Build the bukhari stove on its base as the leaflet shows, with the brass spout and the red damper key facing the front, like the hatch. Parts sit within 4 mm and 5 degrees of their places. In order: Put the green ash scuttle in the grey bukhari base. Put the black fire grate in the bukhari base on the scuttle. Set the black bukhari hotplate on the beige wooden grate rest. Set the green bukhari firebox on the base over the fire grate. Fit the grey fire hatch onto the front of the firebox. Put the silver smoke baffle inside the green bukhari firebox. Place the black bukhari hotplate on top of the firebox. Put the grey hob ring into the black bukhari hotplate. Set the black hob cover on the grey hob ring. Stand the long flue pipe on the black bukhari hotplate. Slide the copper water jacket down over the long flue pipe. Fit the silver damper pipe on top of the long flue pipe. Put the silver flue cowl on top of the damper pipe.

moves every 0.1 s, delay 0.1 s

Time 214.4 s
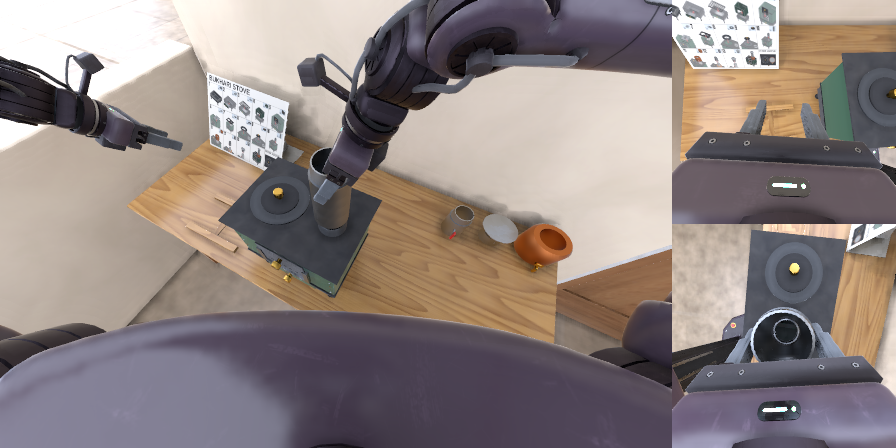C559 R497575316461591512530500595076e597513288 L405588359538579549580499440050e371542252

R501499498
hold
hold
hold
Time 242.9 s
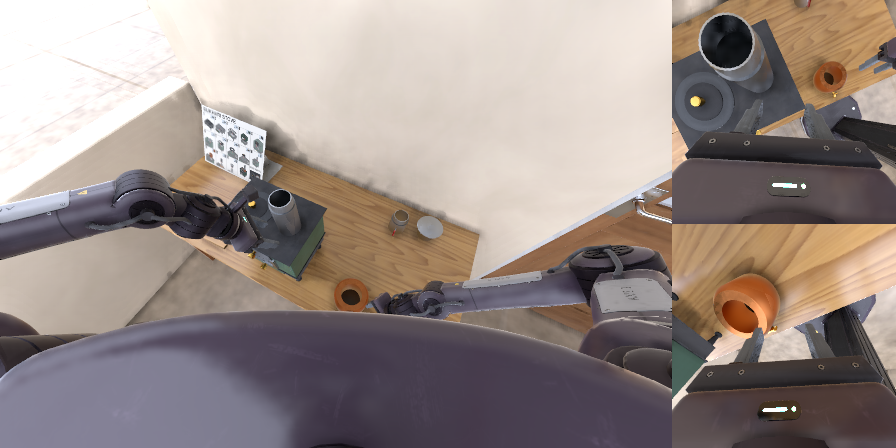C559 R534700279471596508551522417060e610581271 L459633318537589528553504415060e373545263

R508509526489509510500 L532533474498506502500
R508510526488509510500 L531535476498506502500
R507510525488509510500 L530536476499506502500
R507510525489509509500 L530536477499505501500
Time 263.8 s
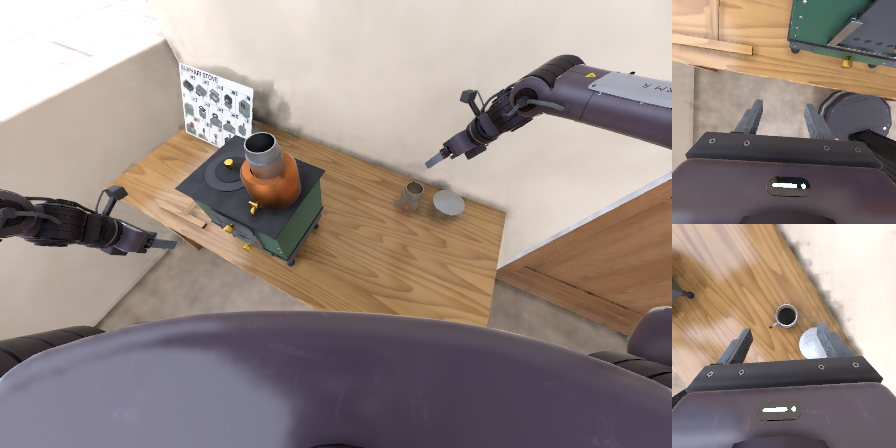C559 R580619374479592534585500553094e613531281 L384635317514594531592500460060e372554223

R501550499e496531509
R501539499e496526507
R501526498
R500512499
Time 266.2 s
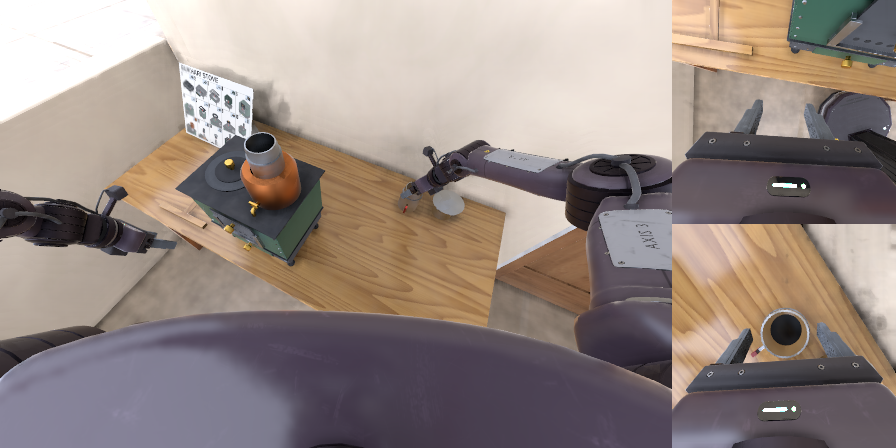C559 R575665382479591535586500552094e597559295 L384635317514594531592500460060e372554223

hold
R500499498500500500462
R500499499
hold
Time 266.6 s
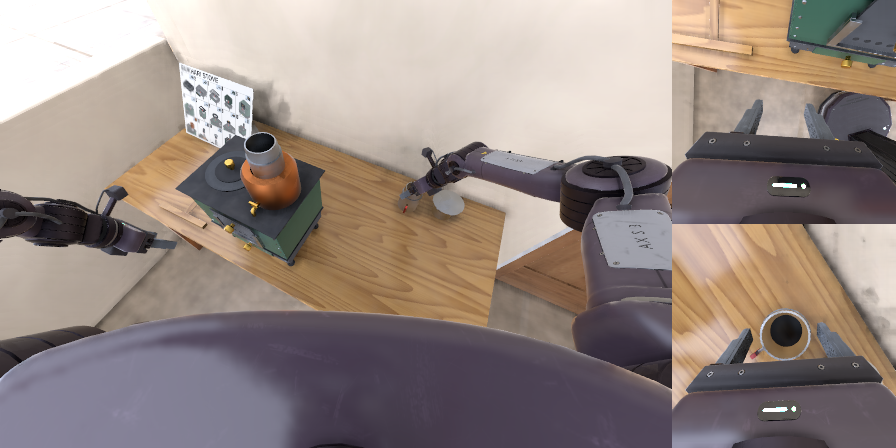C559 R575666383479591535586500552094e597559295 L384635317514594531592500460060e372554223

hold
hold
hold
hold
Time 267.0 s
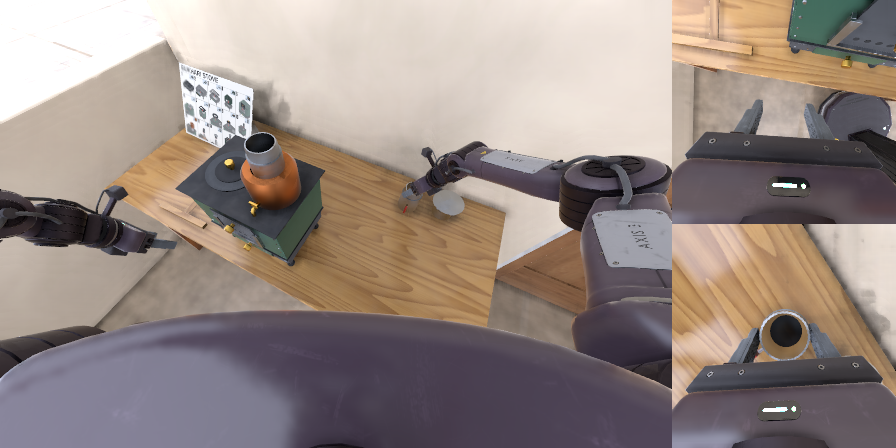C559 R575666383479591535586500552068e597559295 L384635317514594531592500460060e372554223

hold
R501498498
R501490498
R501481499
R500477500
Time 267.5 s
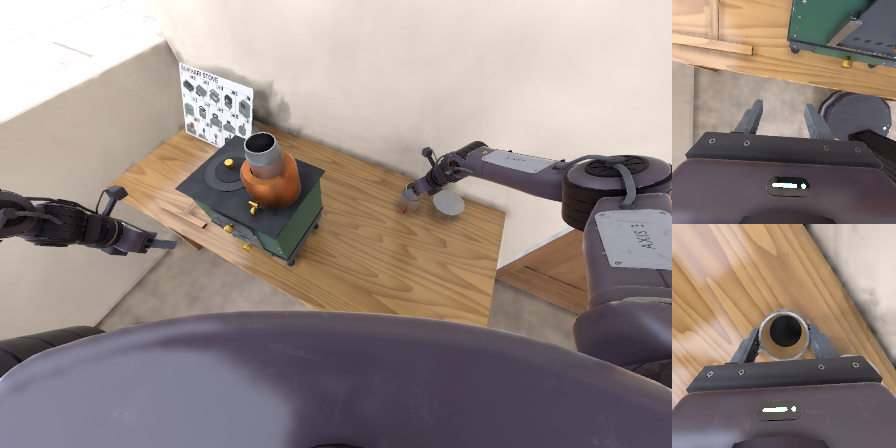C559 R575664382479591535586500552068e598558294 L384635317514594531592500460060e372554222

R501480499
R501488499
hold
hold
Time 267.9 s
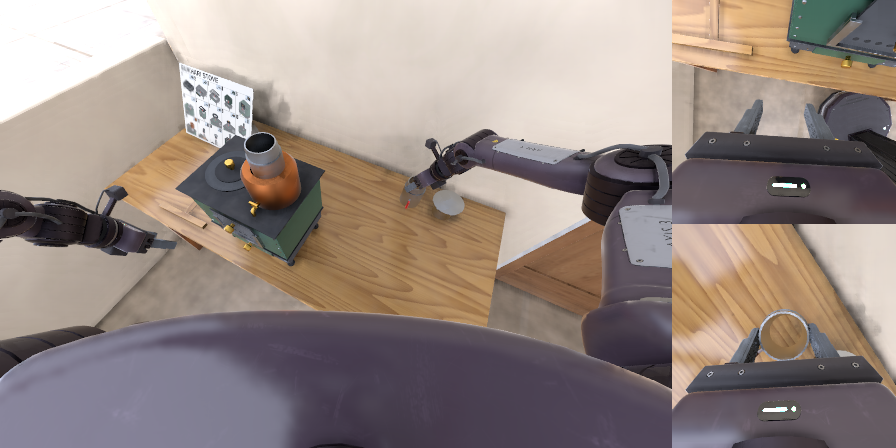C559 R575657383479591535586500552068e600554294 L384635317514594531592500460060e372554223

R498488497499496501500
R494475495498491502500
R491464495498487503500
R489458494497484503500
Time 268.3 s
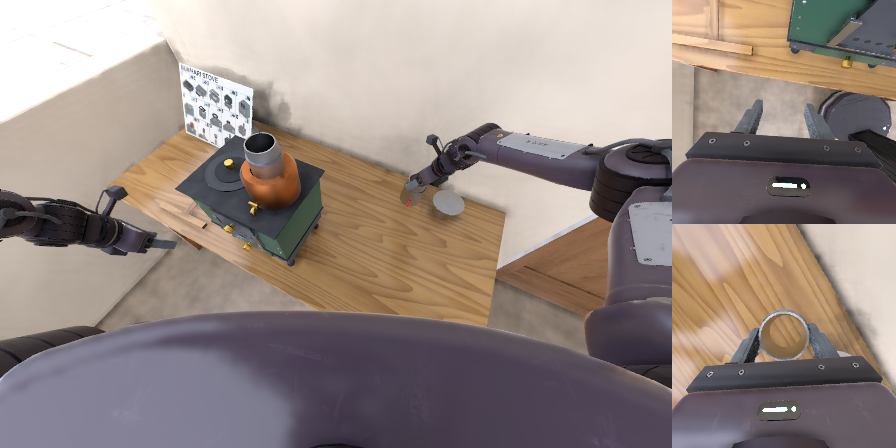C559 R573652382476591532582502557068e601550293 L384635317514594531592500460060e372554222

R488454492497483504500
R487453490497483504500
R485454485498483505500
R482455479499484507500
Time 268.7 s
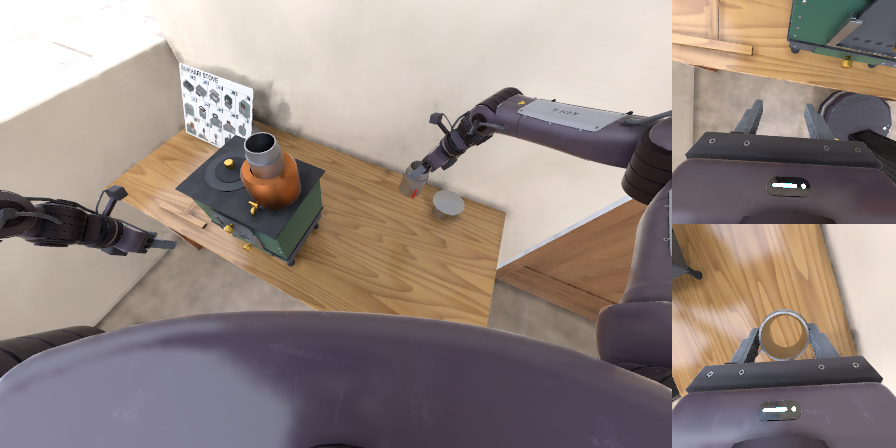C559 R568633379464591521565509576068e602540293 L384635317514594531592500460060e372554223

R481459471501486508500e515479484
R479464464503489509500e523484476
R479471459505492511500
R479476456505494512500
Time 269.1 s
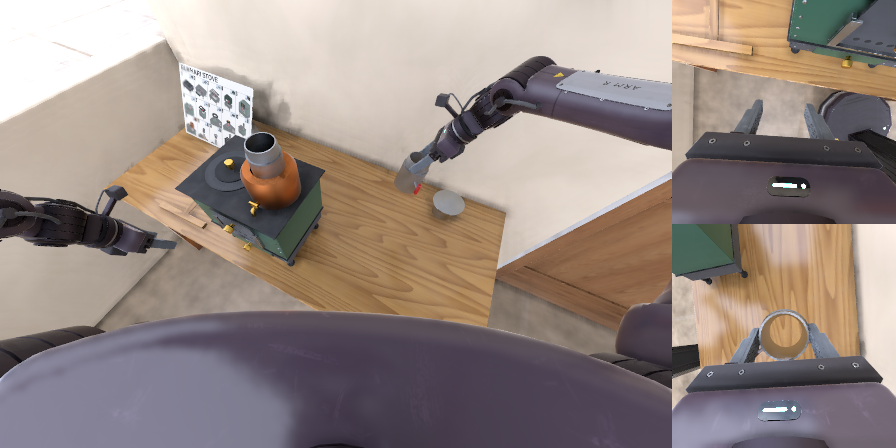C559 R559615367451586513546513588068e609530285 L384635317514594531592499460060e372554222

R479476456505497511500
R478474458504500511500
R478469462502502511500
R478464466500504511500
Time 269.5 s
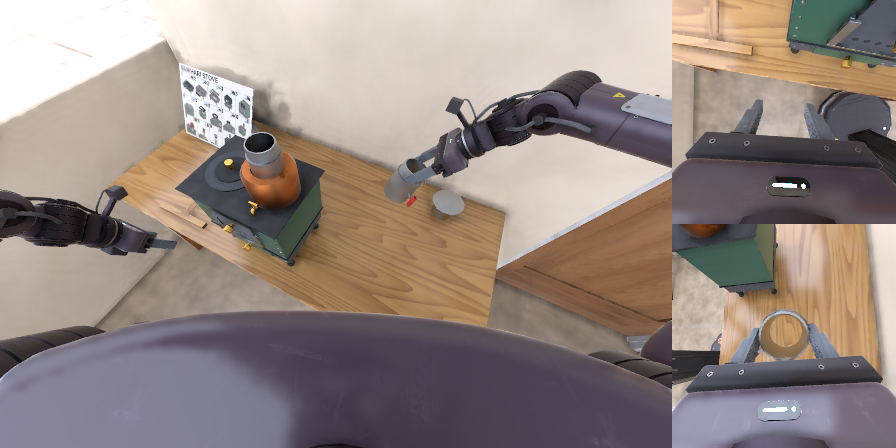C559 R549604349437575517540513591068e622533267 L384635317514594531592500460060e372554223

R478460472498506510500
R480457477496509509500
R481454480495511509500
R481453482494511509500e503496485
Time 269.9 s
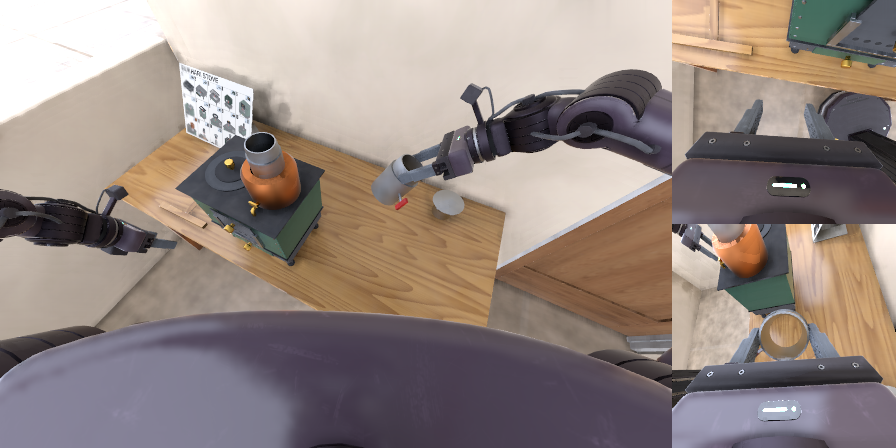C559 R539587337428566523546521586068e628536254 L384635317514594531592500460060e372554223

R481452483494511508500
R481453483494511507500
R477456485494511506500
R472459489494510503500
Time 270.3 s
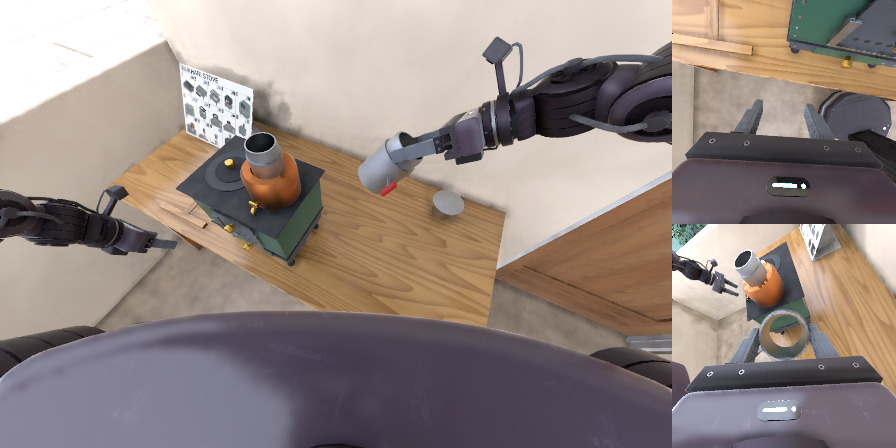C559 R530567329425560530557535574068e630534248 L384635317514594531592500460060e372554223

R466465494495509499500
R461471499496508496500e478461533
R457478505497506492500
R455484508498505489500
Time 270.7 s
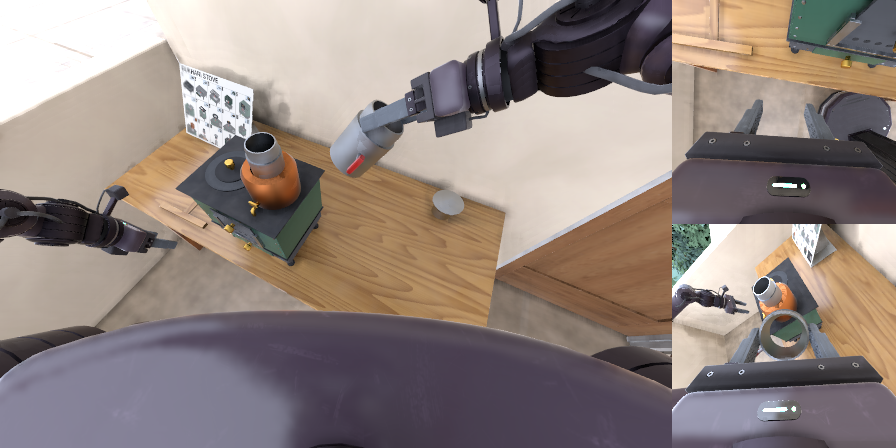C559 R515551327431563535568539562068e624522258 L384635317514594531592500460060e371554224

R454489511498504488500
R455493513498503487500
R455495513499502486500e431460527
R456497513499502486500e427465518
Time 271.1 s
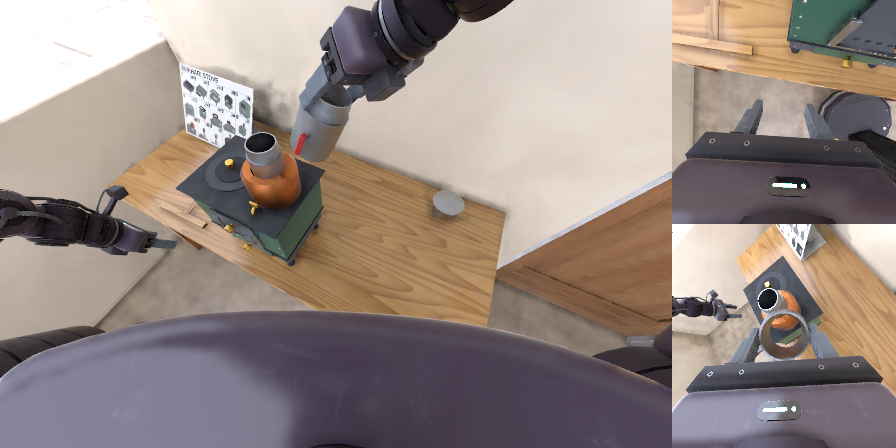C559 R495546333447576536578528556068e601502276 L384635317514594531592500460060e372554223

R456497513499502486500
R457498513499502486500
R458500513499502487500
R462503512500502488500
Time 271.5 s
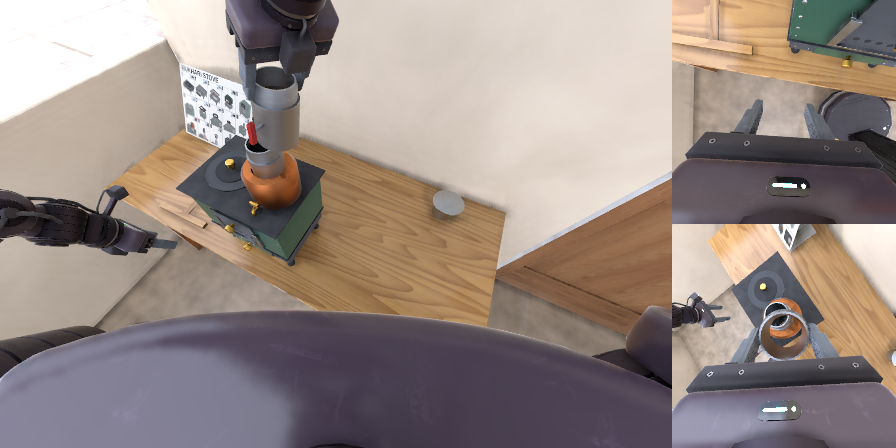C559 R475546339466587535584511553068e567489282 L385635317514594531592500460060e372554223

R475509508500501492500
R489512503
R499508501500500500500
hold
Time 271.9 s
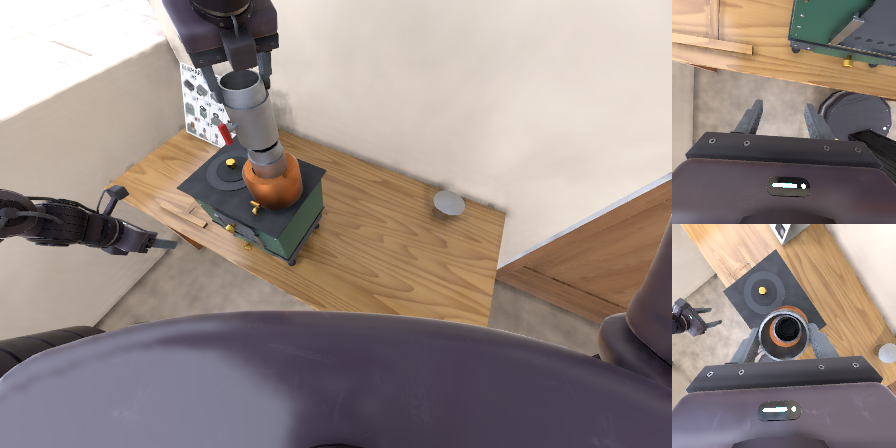C559 R463550344478591535586501552068e546490282 L385635317514594531592499460060e373554223

R502499498
hold
hold
hold
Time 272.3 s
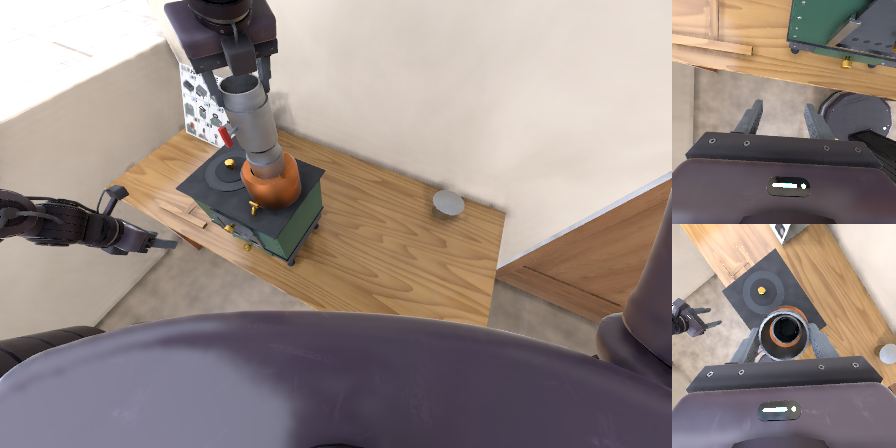C559 R462551344478591534586501552068e544490282 L385635317514594531592500460060e372554223

R502500500500501500500
R502502501500502499500
R501503501
R501504499
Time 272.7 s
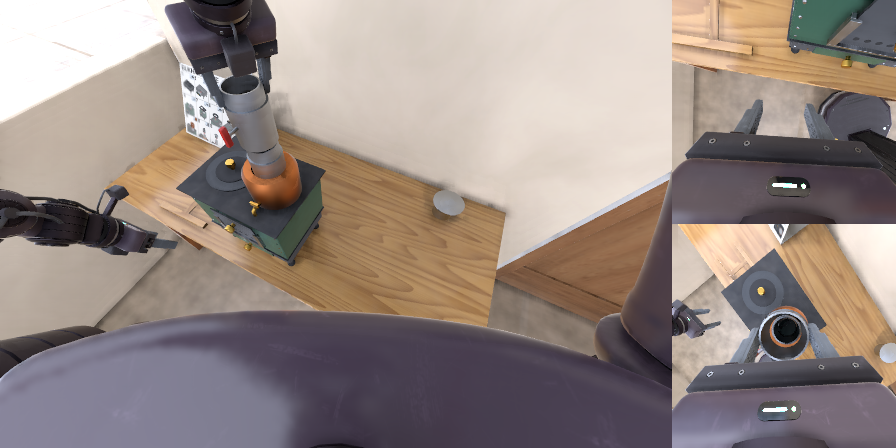C559 R462552344480592535586500550068e543490283 L385635317514594531592500460060e372554223

R501504498
R502504498
R502504499
R502504499
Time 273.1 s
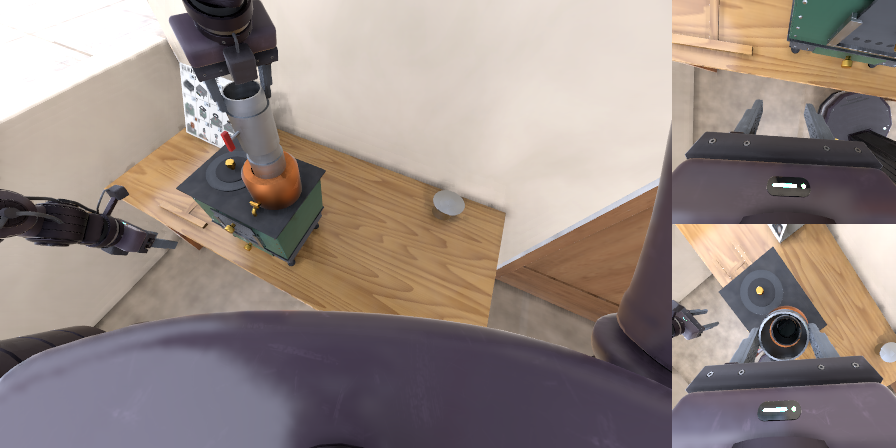C559 R462554345480592535586500550068e544491283 L385635317514594531592500460060e372554223

R501504498
R501504498
R501504498
R502504499
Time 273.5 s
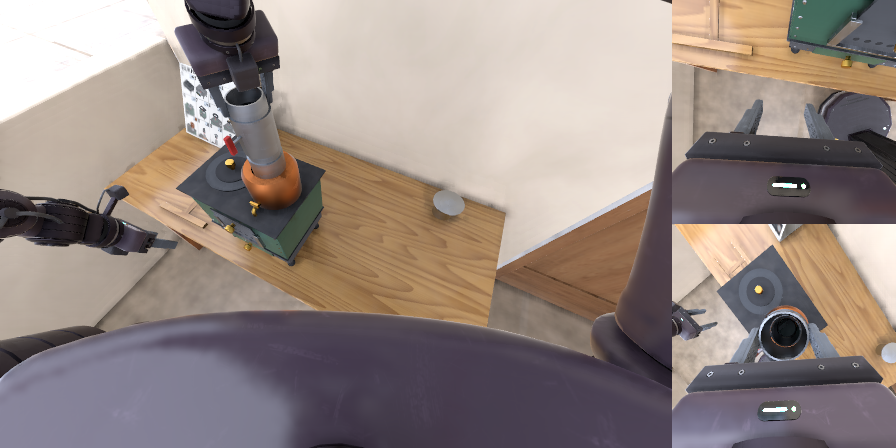C559 R462556345480592535586500550068e544492284 L385635317514594531592500460060e372554223

R502504499
R501504498
R501504498
R501504498
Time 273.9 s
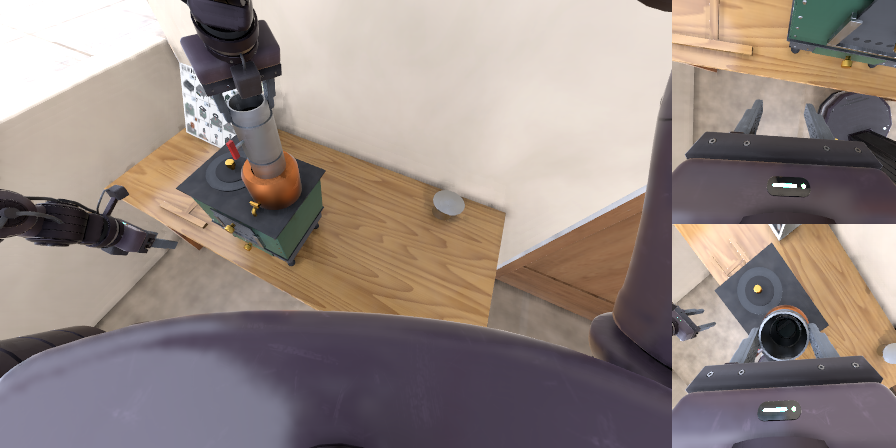C559 R462559345480592535587500550068e544493285 L385635317514594531592500460060e372554223

R502504498
hold
hold
R501501499
